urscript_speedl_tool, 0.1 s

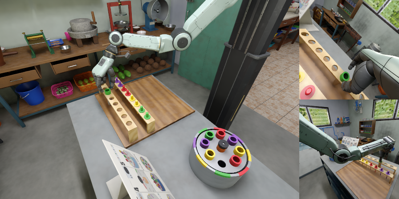R -243 498 689, 1 100 0, -68 0 -73, 30, tips 20 22 148, 20 90 150, 7 52 89, -13 48 80. Camera 648, 0 65 76, 100 0 0

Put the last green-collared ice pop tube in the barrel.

speedl(in_tool([-0.001, 0.001, 0.050, 0.00, 0.00, 0.00]), a=5)
rq_move(204)
set_thumb([0.000, 0.000, 0.000])
set_index([0.000, 0.000, 0.000])
set_middle([0.000, 0.000, 0.000])
set_ring([0.000, 0.000, 0.000])
